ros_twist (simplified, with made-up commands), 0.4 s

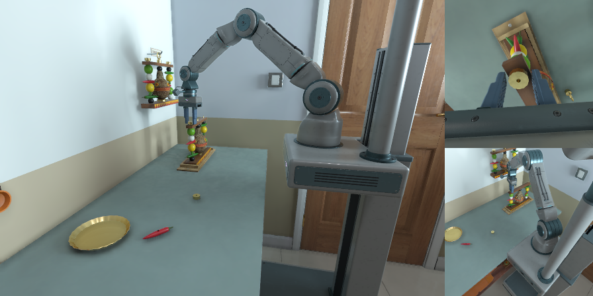R 615 -217 235, 0 0 -100, 94 -34 0, 36. Base. Camera 229 862 434, 20 -94 -28, -98 -21 1

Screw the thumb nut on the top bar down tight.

twist: {linear: {x: 0.000, y: -0.001, z: 0.000}, angular: {x: -0.01, y: 0.00, z: 2.25}}
gripper: {position: 0.036}
cmd_vel: {linear: {x: 0.000, y: 0.000}, angular: {z: 0.000}}
